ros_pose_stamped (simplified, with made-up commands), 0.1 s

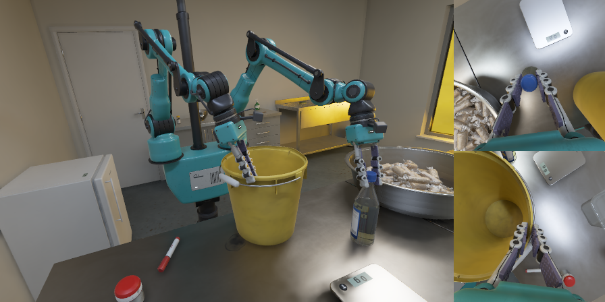R 600 9 268, 19 28 -94, 72 -69 -6, 10. L 703 341 217, 32 -6 -94, -18 -98 0, 30. Camera 1115 -230 531, -90 31 -32, 35 93 -8
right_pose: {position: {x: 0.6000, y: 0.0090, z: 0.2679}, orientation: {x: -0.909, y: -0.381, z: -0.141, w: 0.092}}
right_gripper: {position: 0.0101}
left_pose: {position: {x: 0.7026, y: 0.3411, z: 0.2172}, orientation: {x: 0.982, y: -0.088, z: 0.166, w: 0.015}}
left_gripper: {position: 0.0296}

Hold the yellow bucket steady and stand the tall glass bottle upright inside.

right_pose: {position: {x: 0.6001, y: 0.0095, z: 0.2680}, orientation: {x: -0.910, y: -0.379, z: -0.142, w: 0.092}}
right_gripper: {position: 0.0068}
left_pose: {position: {x: 0.7030, y: 0.3419, z: 0.2389}, orientation: {x: 0.982, y: -0.089, z: 0.167, w: 0.016}}
left_gripper: {position: 0.0000}
